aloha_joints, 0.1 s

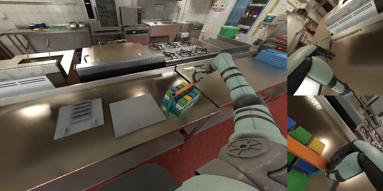R joints 33 69 2 57 98 -90 2, 498 -620 157, -8 -1 -100, 100 5 -8, 22, tips 12 21 105, 18 56 105, 4 56 105. L joints 130 113 -113 110 -133 95 -148, 420 503 336, 0 0 -100, -77 -64 0, 81, tips 13 10 103, 18 -89 104, 3 -90 105. Torso joints 296. Base. Head -22 41. Camera 108 -32 568, 65 -28 -71, -37 -93 3
[2.269, 1.965, -1.966, 1.928, -2.314, 1.656, -2.578, 1.00, 0.013, 0.010, 0.103, 0.018, -0.089, 0.104, 0.003, -0.090, 0.105, 0.582, 1.198, 0.039, 0.997, 1.708, -1.573, 0.028, 0.28, 0.012, 0.021, 0.105, 0.018, 0.056, 0.105, 0.004, 0.056, 0.105, 0.296, 0.000, 0.000, 0.000, -0.384, 0.716]

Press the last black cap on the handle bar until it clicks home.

[2.269, 1.965, -1.966, 1.928, -2.314, 1.656, -2.577, 1.00, 0.013, 0.010, 0.103, 0.018, -0.089, 0.104, 0.003, -0.090, 0.105, 0.594, 1.215, 0.040, 0.997, 1.725, -1.597, 0.040, 0.28, 0.012, 0.021, 0.104, 0.017, 0.056, 0.105, 0.004, 0.057, 0.105, 0.296, 0.000, 0.000, 0.000, -0.381, 0.716]
